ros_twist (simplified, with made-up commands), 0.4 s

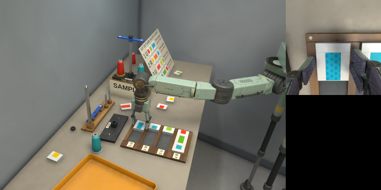R 851 291 33, 0 -1 -100, -100 6 0, 60. Base. Camera 595 1288 859, 20 -82 -54, -97 -26 3

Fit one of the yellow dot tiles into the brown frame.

twist: {linear: {x: -0.032, y: -0.096, z: 0.101}, angular: {x: 0.02, y: 0.01, z: 0.61}}
gripper: {position: 0.072}
cmd_vel: {linear: {x: 0.000, y: 0.000}, angular: {z: 0.000}}
